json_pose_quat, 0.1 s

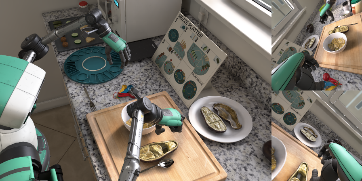R 569 -118 150, 13 0 -99, 99 0 13, 23, tips 16 20 106, 16 73 107, 6 44 75, -10 40 66, -22 39 59. L 500 258 210, 1 -1 -100, -65 76 -1, 41, tips 15 -18 124, 21 -74 126, 4 -72 125, -12 -72 122, -27 -79 109. Base. Camera 191 -708 973, 28 68 -67, 92 -38 0
{"right": {"position": [0.569, -0.118, 0.150], "rotation": [0.046, 0.705, 0.706, 0.047], "gripper": 0.023, "thumb": [0.016, 0.020, 0.106], "index": [0.016, 0.073, 0.107], "middle": [0.006, 0.044, 0.075], "ring": [-0.010, 0.040, 0.066], "little": [-0.022, 0.039, 0.059]}, "left": {"position": [0.500, 0.258, 0.210], "rotation": [0.001, -0.346, 0.938, -0.007], "gripper": 0.041, "thumb": [0.015, -0.018, 0.124], "index": [0.021, -0.074, 0.126], "middle": [0.004, -0.072, 0.125], "ring": [-0.012, -0.072, 0.122], "little": [-0.027, -0.079, 0.109]}, "base": [0.000, 0.000, 0.000]}

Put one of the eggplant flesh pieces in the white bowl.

{"right": {"position": [0.569, -0.118, 0.148], "gripper": 0.024, "index": [0.016, 0.074, 0.108], "ring": [-0.010, 0.041, 0.066], "little": [-0.021, 0.039, 0.060]}, "left": {"gripper": 0.032, "thumb": [0.015, -0.022, 0.124], "index": [0.021, -0.068, 0.126], "middle": [0.004, -0.067, 0.125], "ring": [-0.012, -0.067, 0.122], "little": [-0.027, -0.074, 0.109]}}
